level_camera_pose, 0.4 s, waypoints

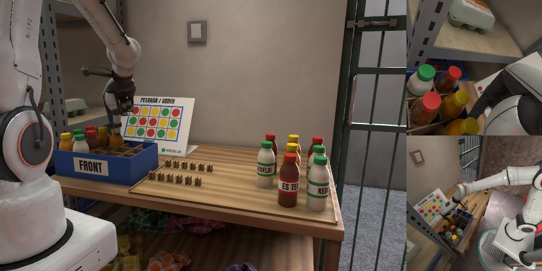R -314 238 1035, 1 100 -2, -45 2 89, 13, tips 21 40 176, 22 86 178, 9 64 89, -14 60 80, -31 60 72. Camera 379, 0 25 97, 100 0 0
R421559509501600498455502589013t500500500i500500500m500500500r500500500l500500500

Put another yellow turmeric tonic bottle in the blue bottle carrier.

Rt500499500i500501500r499500501
